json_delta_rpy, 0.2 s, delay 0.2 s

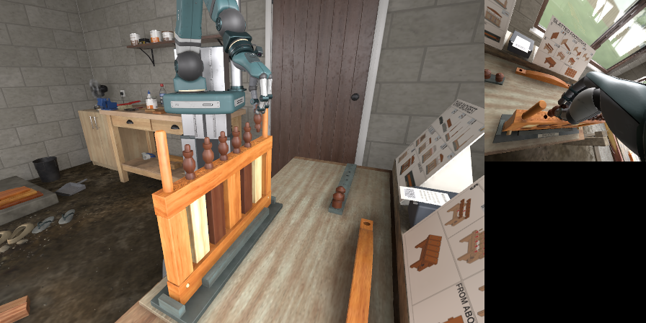R 425 345 1117, 0 0 -100, 74 67 -1, 9, tips 15 34 124, 21 57 125, 4 59 125. Base. Camera 1042 437 1199, -92 -21 -34, -21 98 -2

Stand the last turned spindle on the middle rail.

{"arm": {"grip": 0.00, "thumb": {"thumb_x": 0.0, "thumb_y": -1.0, "thumb_z": 0.0}}}
